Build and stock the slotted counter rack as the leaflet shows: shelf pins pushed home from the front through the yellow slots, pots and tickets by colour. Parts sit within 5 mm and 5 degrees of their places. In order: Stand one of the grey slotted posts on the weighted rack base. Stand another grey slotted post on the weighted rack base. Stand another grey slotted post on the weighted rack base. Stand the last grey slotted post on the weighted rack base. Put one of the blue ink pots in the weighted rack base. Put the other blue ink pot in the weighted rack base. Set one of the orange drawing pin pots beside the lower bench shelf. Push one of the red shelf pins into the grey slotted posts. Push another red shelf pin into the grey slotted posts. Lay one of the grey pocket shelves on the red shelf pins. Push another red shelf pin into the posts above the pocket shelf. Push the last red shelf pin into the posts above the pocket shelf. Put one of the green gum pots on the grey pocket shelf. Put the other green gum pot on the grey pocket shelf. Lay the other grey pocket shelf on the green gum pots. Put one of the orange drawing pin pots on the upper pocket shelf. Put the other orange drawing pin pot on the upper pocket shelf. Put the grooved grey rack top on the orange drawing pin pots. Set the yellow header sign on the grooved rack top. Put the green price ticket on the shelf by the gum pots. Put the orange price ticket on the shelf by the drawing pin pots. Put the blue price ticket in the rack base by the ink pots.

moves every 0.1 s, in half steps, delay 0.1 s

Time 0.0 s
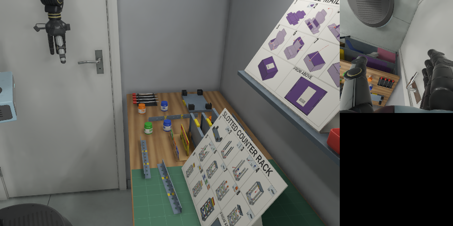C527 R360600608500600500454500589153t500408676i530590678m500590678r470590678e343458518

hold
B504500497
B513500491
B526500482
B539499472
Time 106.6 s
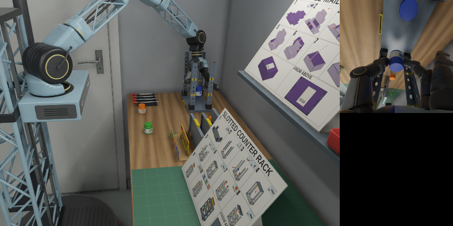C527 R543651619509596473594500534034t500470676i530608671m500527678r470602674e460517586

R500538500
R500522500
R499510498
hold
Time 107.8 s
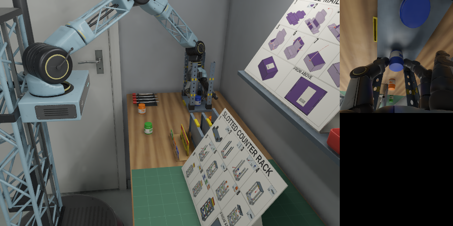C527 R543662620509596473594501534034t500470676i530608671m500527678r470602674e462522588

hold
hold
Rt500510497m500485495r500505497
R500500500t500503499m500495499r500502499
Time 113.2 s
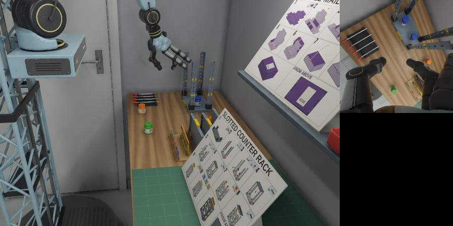C527 R495613607529593521588482456054t500461676i530625657m500537678r470625656e442441563

R424602477523526513500e614572486
R416612472513518515500e605588506
R418612471501506516500e582592529
R423606475493498514500e553590546
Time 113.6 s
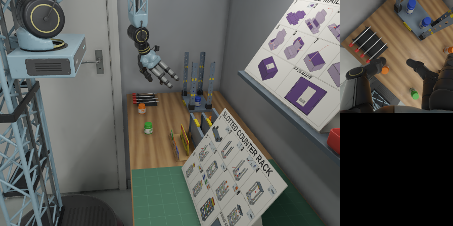C527 R479634601526592529579497438054t500461676i530625657m500537678r470625656e465458564

R431592479489494512500e530578552
R450566483490492510500e515556543
R468542488493494507500
R484520494
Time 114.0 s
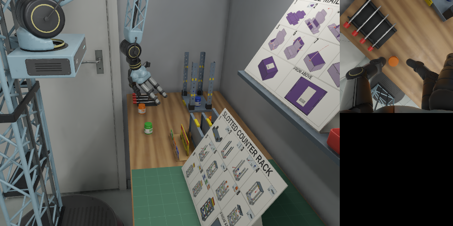C527 R466651597518596523581499442054t500461676i530625657m500537678r470625656e469471573

hold
hold
hold
hold
R501508502
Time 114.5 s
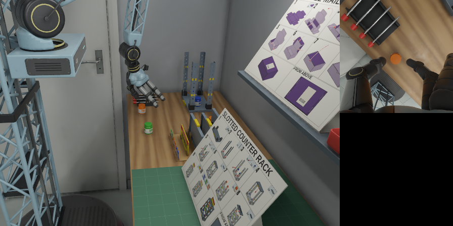C527 R465653597516596523582500442054t500461676i530625657m500537678r470625656e470472573

R498518501t500502500m500499500
R497532502t500501500r500500501
R497542502t500504499i500498502m500494499r500497502
R498546501t500501500i500499500m500499500r500499501
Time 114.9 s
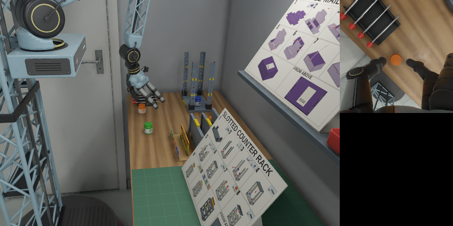C527 R465657597516596523582500442052t500462676i530625657m500537678r470626656e472478576

R500542500t500501500m500499500
R500530500t500506499i500499501m500492499r500501499
R500520500t500501500i500504497m500500501r500503497
R500510500t500503500i500504496m500496500
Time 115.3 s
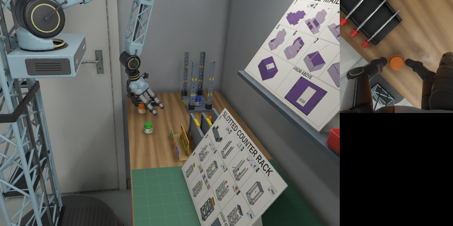C527 R465665598516596523582500442043t500465675i530620661m500531677r470621661e475485578

Rt500498501i500504497m500503501r500505496
Ri500504496
Rt500502500i500503497m500497500r500503497
Rt500505500m500495500
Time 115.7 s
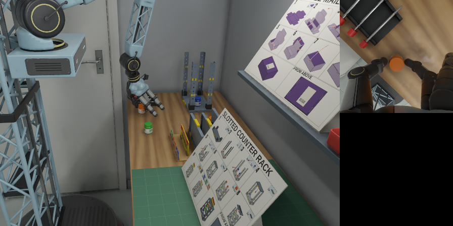C527 R465666598516596523582500442045t500465676i530623658m500533678r470624658e476486578

Rm500495500
Rt500505500m500495500
Rt500501500m500499500
Rt500505498i500497503m500491497r500497502
Rt500510497i500493506m500483495r500493506
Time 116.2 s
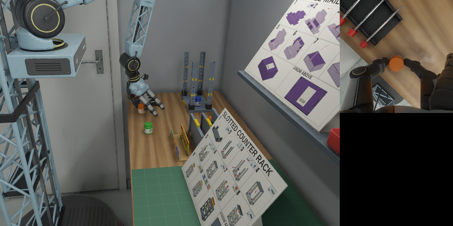C527 R465666598516596523582500442036t500469676i530624657m500528678r470623658e475485578

Rt500513496i500493506m500479493r500492506
Ri500492506r500492506
Rt500514496i500492506m500480493r500492506
Ri500492506r500492505
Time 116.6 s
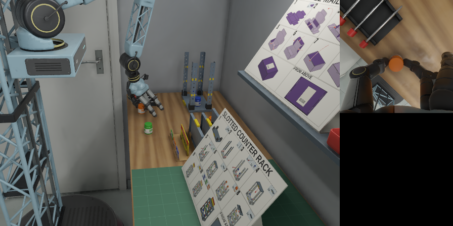C527 R465666598516596523582500442034t500469675i530616664m500526678r470615664e476486578

Ri500492505r500492505
Ri500492505r500492505
R499494498i500492505r500492505
R501486497i500492505r500492504
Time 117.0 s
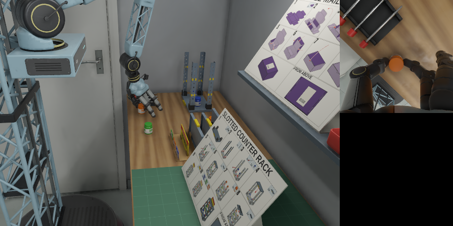C527 R465666598516596523582500442034t500469675i530605672m500526678r470604672e475485578

R510476493500504500500i500494503r500491504
R523470484500510500500
R546472469500518500500
R571482455500526500500i500497501r500498501
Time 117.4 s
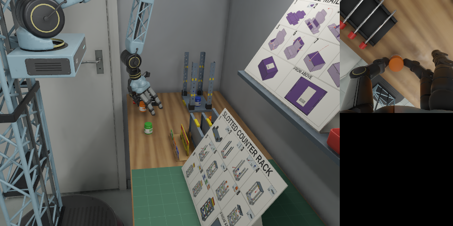C527 R468661596518596522579500439034t500469675i530599675m500526678r470596675e475481575

R578498452500530500500e527494458
R568510458500526500500i500497501e528508467
R546518471500518500500
R525518483500510500500
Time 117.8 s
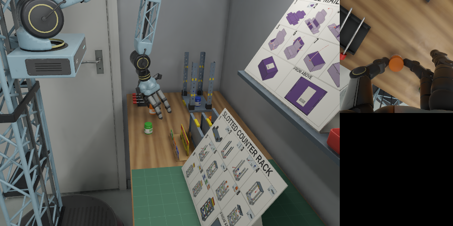C527 R482661587521596518566500425034t500469675i530595676m500526678r470594676e481479566

R509514492
hold
hold
hold
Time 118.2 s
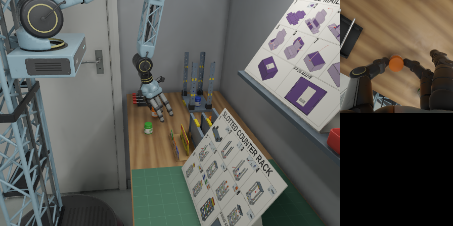C527 R484664585521596518564500423034t500469675i530595676m500526678r470594676e484482564

R500502500
R500506500
R500508500
R500510500
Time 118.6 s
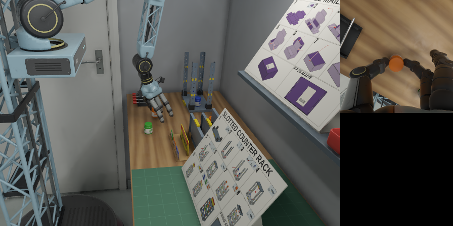C527 R484664585521596518564500423034t500469675i530595676m500526678r470594676e484483565

R500510500
R500508500
hold
hold
